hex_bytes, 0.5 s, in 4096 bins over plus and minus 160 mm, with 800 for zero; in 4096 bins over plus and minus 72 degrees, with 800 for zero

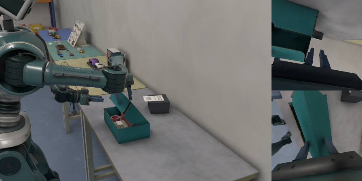R -59 525 1223, 14 99 6, 92 -15 37, 52. L -194 579 1356, 88 27 39, -40 1 92, 20. Base. Camera 706, 0 36 93, 100 1 0

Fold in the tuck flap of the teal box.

7FC69C94F6637FD8038767B9A247FE800800800D23800800800
